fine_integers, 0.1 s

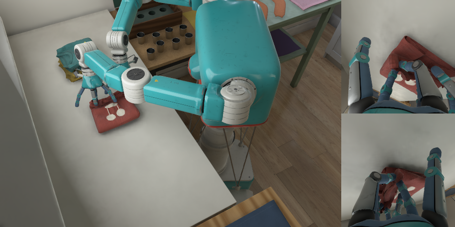R 432 -25 825, -6 41 -91, -13 90 41, 1, tips 0 -14 120, 83 0 119, 0 0 122, -76 0 122. L 541 47 830, -5 39 -92, 14 -91 -39, 0, tips 0 10 122, 76 0 122, 0 -3 125, -76 0 122. Base. Camera 259 860 1799, -2 -61 -79, -100 2 1
43157,-2532,82452,2241,-30360,-6539,75,0,-1449,12048,8313,0,11875,0,-34,12236,-7572,0,12182,54084,4736,83019,-27340,-2129,317,23,0,1018,12159,7563,0,12197,0,-345,12463,-7567,0,12173,0,0,0

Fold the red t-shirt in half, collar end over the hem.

43095,-1508,82383,2702,-30245,-6521,0,0,382,10900,8463,0,11708,0,-3011,9410,-7563,0,12189,53900,6148,82966,-27308,-2496,414,0,0,-1136,10654,7555,0,12203,0,3184,9337,-7572,0,12181,-5,187,-307
